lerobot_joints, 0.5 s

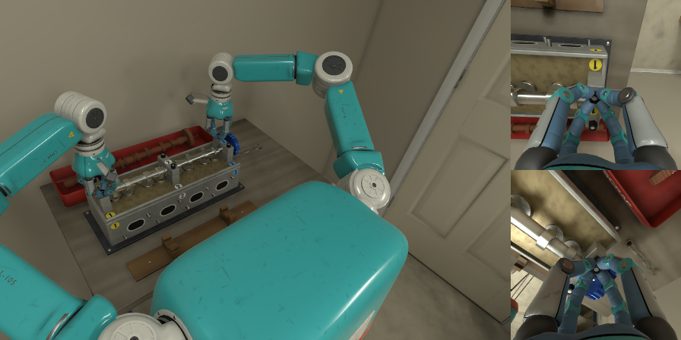R joints 120 57 -106 85 122 -80 136, 520 -225 164, 0 0 -100, -4 -100 0, 7, tips 0 -10 123, 11 0 123, 0 11 123, -10 0 123. L joints 96 49 -63 94 -79 102 -156, 476 154 164, 0 0 -100, -73 69 0, 7, tips 0 10 123, 12 0 123, 0 -11 122, -8 0 122. Torso joints 336. Base. Camera -132 300 732, 52 -57 -64, -66 -74 12
{"right_j1.pos": 119.9, "right_j2.pos": 56.6, "right_j3.pos": -106.2, "right_j4.pos": 85.4, "right_j5.pos": 121.9, "right_j6.pos": -80.2, "right_j7.pos": 136.4, "right_grip.pos": 5, "right_thumb_x.pos": 0.0, "right_thumb_y.pos": -9.7, "right_thumb_z.pos": 122.9, "right_index_x.pos": 10.8, "right_index_y.pos": 0.0, "right_index_z.pos": 122.6, "right_middle_x.pos": 0.0, "right_middle_y.pos": 10.7, "right_middle_z.pos": 122.7, "right_ring_x.pos": -9.8, "right_ring_y.pos": 0.0, "right_ring_z.pos": 122.7, "left_j1.pos": 96.0, "left_j2.pos": 49.2, "left_j3.pos": -63.5, "left_j4.pos": 94.0, "left_j5.pos": -79.0, "left_j6.pos": 101.8, "left_j7.pos": -156.2, "left_grip.pos": 6, "left_thumb_x.pos": 0.0, "left_thumb_y.pos": 9.9, "left_thumb_z.pos": 122.6, "left_index_x.pos": 12.0, "left_index_y.pos": 0.0, "left_index_z.pos": 122.7, "left_middle_x.pos": 0.0, "left_middle_y.pos": -10.6, "left_middle_z.pos": 122.5, "left_ring_x.pos": -7.9, "left_ring_y.pos": 0.0, "left_ring_z.pos": 122.2, "t1.pos": 335.8, "forward.pos": 0.0, "left.pos": 0.0, "turn_left.pos": 0.0}

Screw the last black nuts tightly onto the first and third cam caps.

{"right_j1.pos": 120.5, "right_j2.pos": 56.4, "right_j3.pos": -107.1, "right_j4.pos": 85.2, "right_j5.pos": 122.5, "right_j6.pos": -79.9, "right_j7.pos": 145.0, "right_grip.pos": 0, "right_thumb_x.pos": 0.0, "right_thumb_y.pos": 14.0, "right_thumb_z.pos": 105.9, "right_index_x.pos": -20.7, "right_index_y.pos": 0.0, "right_index_z.pos": 97.8, "right_middle_x.pos": 0.0, "right_middle_y.pos": -20.5, "right_middle_z.pos": 97.0, "right_ring_x.pos": 21.6, "right_ring_y.pos": 0.0, "right_ring_z.pos": 97.7, "left_j1.pos": 96.1, "left_j2.pos": 49.1, "left_j3.pos": -63.5, "left_j4.pos": 94.2, "left_j5.pos": -78.9, "left_j6.pos": 101.8, "left_j7.pos": -155.9, "left_grip.pos": 0, "left_thumb_x.pos": 1.0, "left_thumb_y.pos": -12.1, "left_thumb_z.pos": 106.6, "left_index_x.pos": -21.1, "left_index_y.pos": 0.0, "left_index_z.pos": 94.8, "left_middle_x.pos": 4.0, "left_middle_y.pos": 20.4, "left_middle_z.pos": 97.5, "left_ring_x.pos": 19.1, "left_ring_y.pos": 1.0, "left_ring_z.pos": 100.2, "t1.pos": 335.6, "forward.pos": -0.1, "left.pos": 0.0, "turn_left.pos": 0.0}
